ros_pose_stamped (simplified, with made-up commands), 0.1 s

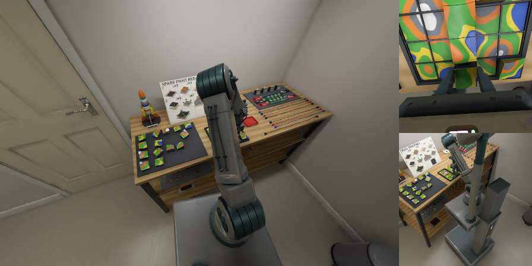R 495 -172 42, -1 1 -100, 14 -99 -1, 44. Base. Camera 0 135 715, 64 -13 -75, -19 -98 0
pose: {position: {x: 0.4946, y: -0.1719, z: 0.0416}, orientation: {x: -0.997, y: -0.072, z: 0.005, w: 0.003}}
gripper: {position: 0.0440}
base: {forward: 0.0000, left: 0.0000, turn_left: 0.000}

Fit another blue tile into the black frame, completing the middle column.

pose: {position: {x: 0.4975, y: -0.1724, z: 0.0401}, orientation: {x: -0.997, y: -0.072, z: 0.000, w: 0.002}}
gripper: {position: 0.0340}
